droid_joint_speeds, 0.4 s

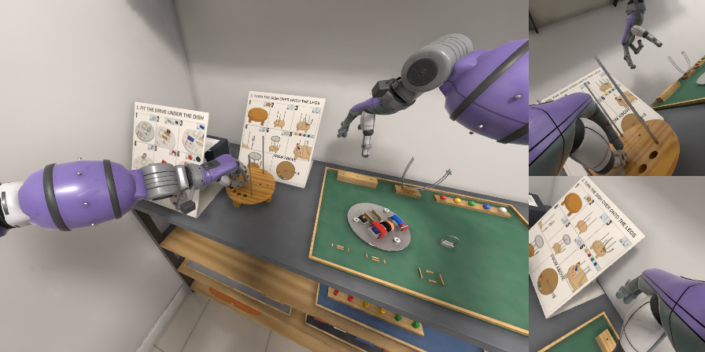R joints 125 53 -82 88 77 -70 28, 625 -247 192, -1 1 -100, 99 16 -1, 96, tips 15 -10 123, 24 105 124, 6 105 125, -10 40 66. L joints 111 53 -101 103 32 -2 49, 588 64 81, 38 -45 -81, -52 63 -58, 0, tips 15 -39 124, 16 -56 125, 6 -43 74, -10 -40 66. Torso joints 387. Base. Head 0 39. Camera 185 0 427, 78 0 -63, 0 -100 0

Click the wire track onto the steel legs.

[-0.04, 0.26, 0.06, -0.07, -0.07, -0.04, 0.04, 0.37, 0.000, 0.042, 0.001, 0.001, -0.045, 0.000, 0.000, -0.044, 0.000, 0.000, 0.000, 0.000, 0.00, 0.00, 0.00, 0.00, 0.00, 0.00, 0.00, 0.83, 0.000, 0.000, 0.000, 0.000, 0.000, 0.000, 0.000, 0.000, 0.000, 0.000, 0.000, 0.000, 0.000, 0.000, 0.000, 0.000, 0.00, 0.00]
